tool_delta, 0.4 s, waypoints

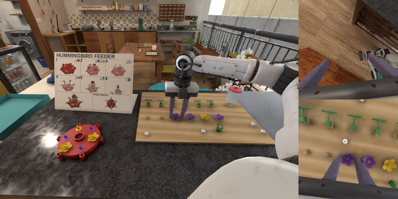R 130 405 461, 0 100 0, 100 0 -2, 43. L -494 159 -136, 0 100 0, 76 0 65, 128. Base. Head -40 34. Camera 437, 0 56 83, 100 0 0

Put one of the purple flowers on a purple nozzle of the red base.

R500500491500500500494 E500500
